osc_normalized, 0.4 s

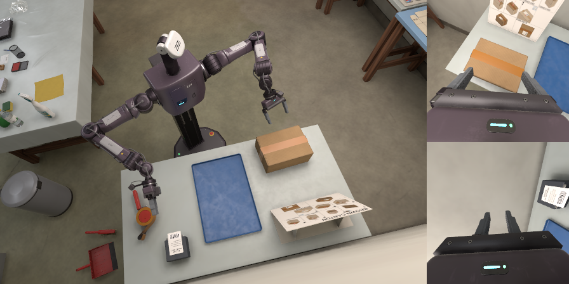R 600 -451 369, 91 -32 -27, -27 4 -96, 34. L 513 363 330, 64 0 -77, 0 -100 0, 110. Base. Camera 988 -238 1492, -42 17 -89, 54 83 -10

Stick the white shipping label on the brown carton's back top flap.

[0.053, 0.015, -0.584, 0.060, -0.053, -0.054, 0.38, -0.001, 0.002, 0.000, 0.000, 0.000, 0.000, -1.00, 0.000, 0.000, 0.000]
